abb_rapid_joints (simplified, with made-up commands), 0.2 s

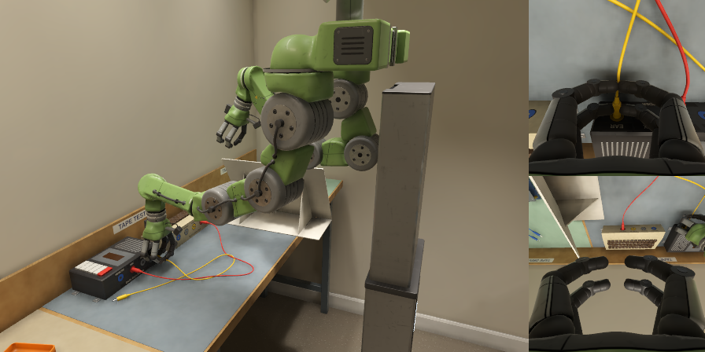R joints 4 -24 95 72 74 -163 -21, 503 -229 355, 42 -3 -91, 1 100 -3, 20, tips 18 -18 131, 18 18 131, -18 18 131, -18 -17 131. L joints -14 22 30 41 144 111 67, 597 75 28, 2 0 -100, 1 100 0, 0, tips 19 7 129, 18 -6 130, -18 -10 129, -18 11 129. Torso joints 799. Base. Camera -179 914 660, 41 -86 -31, -91 -42 -2
T_ROB_R: MoveAbsJ [4.4,-24.2,95.2,72.1,73.7,-163.1,-20.8], v10, fine, tool0;
T_ROB_R: g_MoveTo 19.6;
T_ROB_R: Set_thumb [18.1,-17.8,130.8];
T_ROB_R: Set_index [18.4,17.8,130.7];
T_ROB_R: Set_middle [-18.4,17.6,130.7];
T_ROB_R: Set_ring [-18.4,-17.5,130.7];
T_ROB_L: MoveAbsJ [-13.5,21.6,29.9,41.1,143.6,111.1,66.9], v10, fine, tool0;
T_ROB_L: g_MoveTo 0.0;
T_ROB_L: Set_thumb [18.6,7.4,129.3];
T_ROB_L: Set_index [18.4,-5.7,129.6];
T_ROB_L: Set_middle [-18.4,-10.3,129.3];
T_ROB_L: Set_ring [-18.4,11.0,129.2];
Set_torso [799.2];
Set_base [0.0,0.0,0.0];

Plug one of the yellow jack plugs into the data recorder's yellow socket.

T_ROB_R: Set_thumb [18.1,-17.9,130.8];
T_ROB_R: Set_index [18.4,17.3,130.6];
T_ROB_R: Set_middle [-18.4,16.8,130.5];
T_ROB_R: Set_ring [-18.4,-16.8,130.6];
T_ROB_L: MoveAbsJ [-13.6,21.5,30.0,41.2,143.6,111.1,66.9], v10, fine, tool0;
T_ROB_L: g_MoveTo 17.0;
T_ROB_L: Set_thumb [18.6,17.4,130.3];
T_ROB_L: Set_index [18.4,-17.8,130.6];
T_ROB_L: Set_middle [-18.4,-17.2,130.3];
T_ROB_L: Set_ring [-18.4,17.0,130.2];
